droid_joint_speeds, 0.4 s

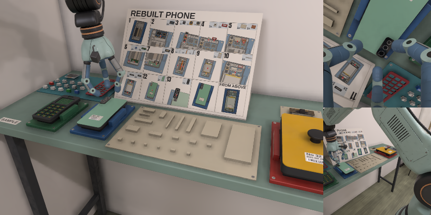R joints -15 31 78 -12 62 -75, 543 110 73, 2 -13 -99, -9 99 -14, 49, tips 0 -32 147, 28 17 147, -28 17 147. Torso joints 211. Camera -39 -345 397, 79 38 -48, 42 -91 -2

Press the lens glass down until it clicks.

[0.00, 0.00, 0.00, 0.00, 0.00, 0.00, 0.75, 0.000, 0.010, -0.002, -0.008, -0.006, -0.003, 0.006, -0.008, -0.002, 0.000]
